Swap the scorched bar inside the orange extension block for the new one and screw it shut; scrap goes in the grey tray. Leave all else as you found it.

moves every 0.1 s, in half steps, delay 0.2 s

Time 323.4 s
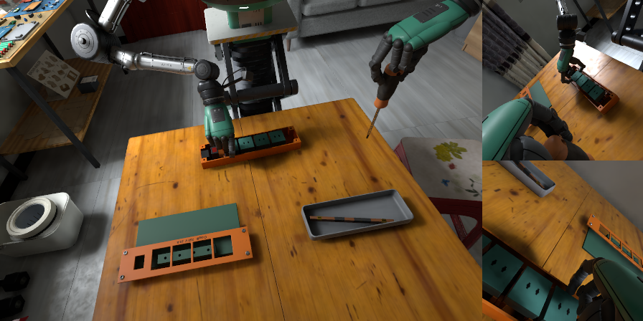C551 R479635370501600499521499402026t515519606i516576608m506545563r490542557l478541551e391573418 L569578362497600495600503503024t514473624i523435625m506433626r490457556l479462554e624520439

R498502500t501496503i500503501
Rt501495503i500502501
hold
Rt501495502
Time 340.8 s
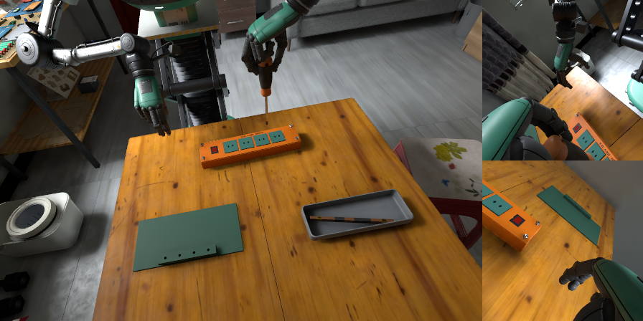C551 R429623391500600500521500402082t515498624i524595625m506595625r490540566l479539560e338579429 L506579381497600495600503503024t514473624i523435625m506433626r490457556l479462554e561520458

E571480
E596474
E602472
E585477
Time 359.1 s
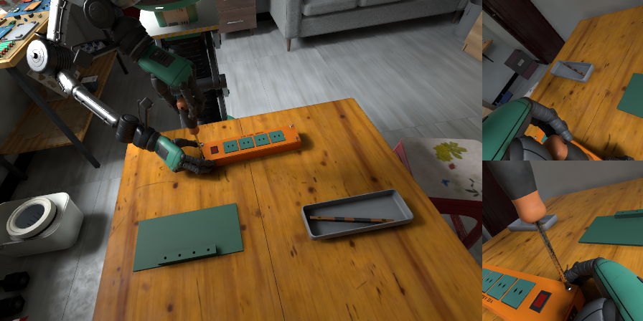C551 R460635367575556537543501410068t515507624i524592625m506590625r490543556l478542551e350581419 L459587356504600502414503551024t514473624i523435625m506433626r490457556l479462554e505508407

L498504506500612500500
L498506506499612502500
L499506508499612502500e592500550
L501504509501612503500e580502552
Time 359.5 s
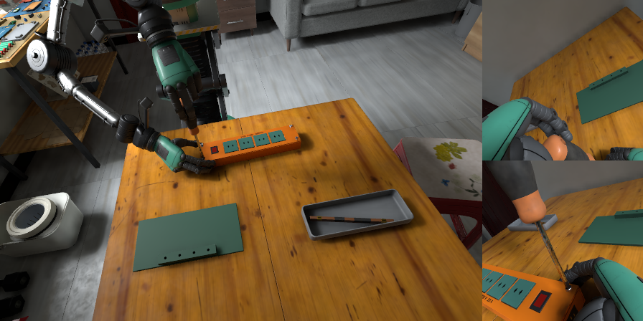C551 R460635367575556537543501410068t515507624i524592625m506590625r490543556l478542551e350581419 L459586357504600498485503599024t514473624i523435625m506433626r490457556l479462554e523507414

L501504507501602503500e564502545
L502506505501594503500
L503504503499584502500
L503504503499574502500
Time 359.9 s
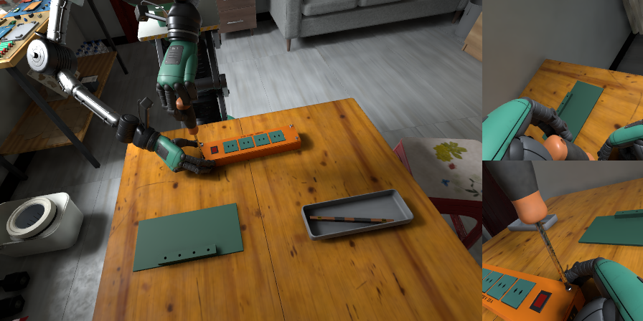C551 R460635367575556537543502410068t515507624i524592625m506590625r490543556l478542551e351581419 L458586358503600497552502586024t514473624i523435625m506433626r490457556l479462554e536507423

L504504501499566502500
L502504501501564503500e528568505
L504504501501570503500e528606500
L506504502501578503500e513616494
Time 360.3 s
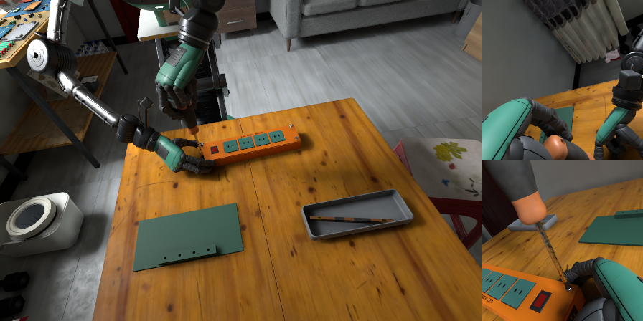C551 R460635367575556537543501410068t515507624i524592625m506590625r490543556l478542551e351581419 L459586359501600496585502553024t514473624i523435625m506433626r490457556l479462554e540512425

L506504500501586503500
L506504500501598503500
L504504501501606503500
L504504501501612503500
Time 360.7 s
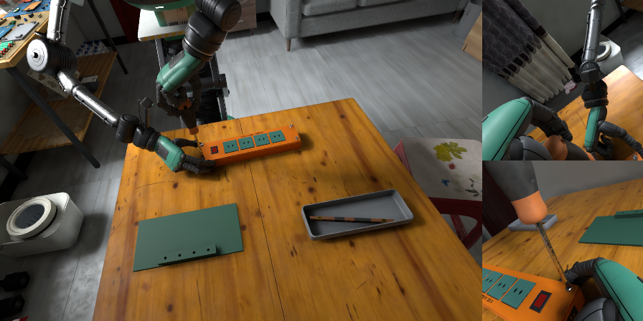C551 R460635367575556537543502410068t515507624i524592625m506590625r490543556l478542551e351581419 L460586359498600496600502503024t514473624i523435625m506433626r490457556l479462554e539530421

L503504499501612503500e404512440
L503504497500612500500
L503504497500608500500e387488450
L503502497501598498500
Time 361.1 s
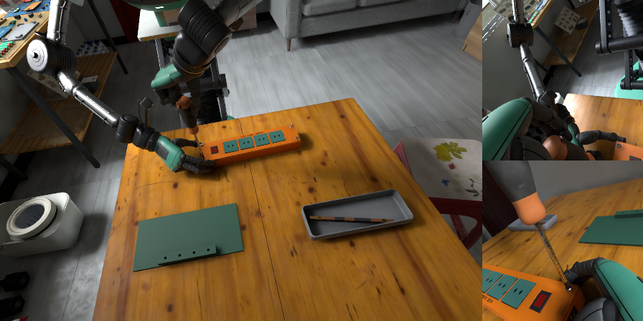C551 R460635367575556537543502410068t515507624i524592625m506590625r490543556l478542551e350581419 L461587359495600499566503425024t514473624i523435625m506433626r490457556l479462554e521534410

L501502496501582498500
L501504498501564498500
L500500500501544498500
L502492501
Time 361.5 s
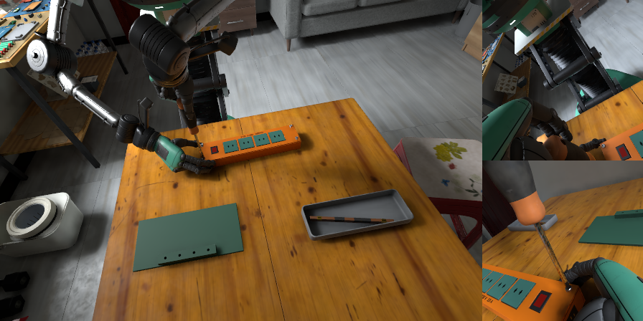C551 R460635367575556537543502410068t515507624i524592625m506590625r490543556l478542551e351581419 L461587358496600502520503402024t514473624i523435625m506433626r490457556l479462554e503532404

L500486500500500500500
L500488500500484500500
L499494502500468500500e531494504
L501498503500446500500
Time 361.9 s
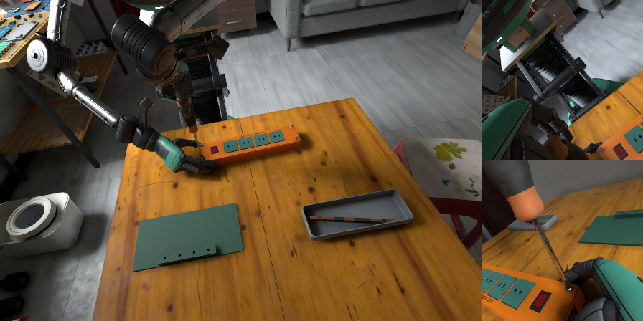C551 R460635367575556537543502410068t515507624i524592625m506590625r490543556l478542551e350581419 L461585358496600502519503402024t514473624i523435625m506433626r490457556l479462554e502531404

L501498503500424500500
L499498504500402500500
L496498505500390500500
L496498505500382500500e614502559
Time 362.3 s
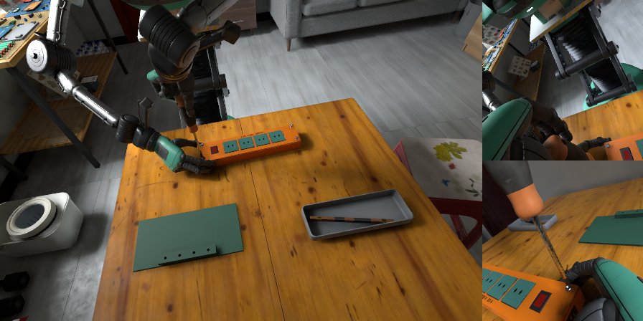C551 R460635367575556537543502410068t515507624i524592625m506590625r490543556l478542551e350581419 L461585358496600500563502423024t514473624i523435625m506433626r490457556l479462554e517532408

L497498503500382500500
L497498501499382502500e590476565
L496498500497386501500
L496498500497398501500
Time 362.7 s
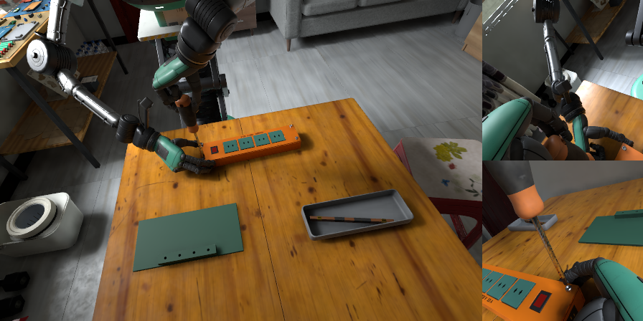C551 R460635367575556537543502410068t515507624i524592625m506590625r490543556l478542551e350581419 L460585359499600497600501504024t514473624i523435625m506433626r490457556l479462554e537531420

L494496500499412502500
L496498500499418502500
L496498499498420499500
L496498499498422499500
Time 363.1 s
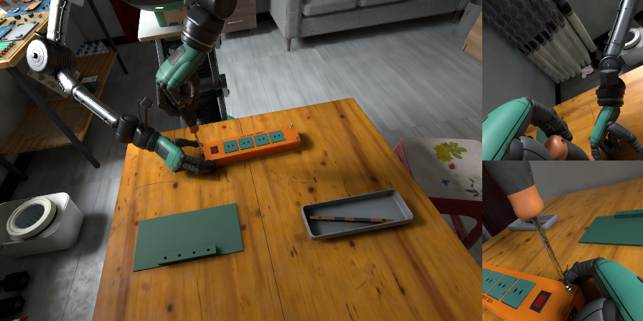C551 R460635367575556537543502410068t515507624i524592625m506590625r490543556l478542551e350581419 L459585359501600496583502556024t514473624i523435625m506433626r490457556l479462554e543522426

L496498499498418499500
L497498497498408499500
L498498495498396499500
L499498493499388497500e430500444
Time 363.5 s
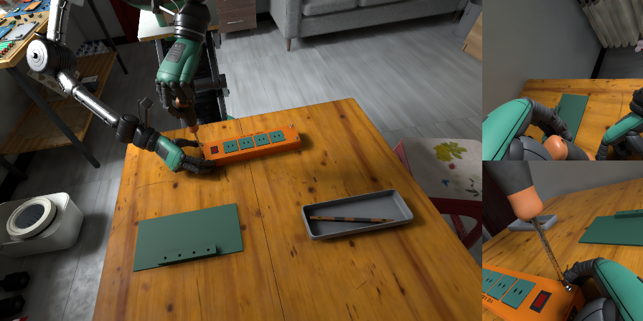C551 R460635367575556537543502410068t515507624i524592625m506590625r490543556l478542551e350581419 L459585358502600497530502595024t514473624i523435625m506433626r490457556l479462554e540519424

L499498493499384497500
L500498494500382496500e404504440
L501500496501382496500e401508447
L503498499501382496500e399510455
